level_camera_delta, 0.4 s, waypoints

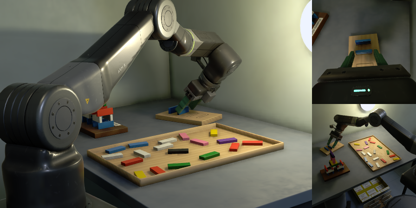R 79 355 1626, -53 71 47, 66 0 75, 60. Camera 1194, -1 20 98, 100 5 0

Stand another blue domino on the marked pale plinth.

R480470460482528517500
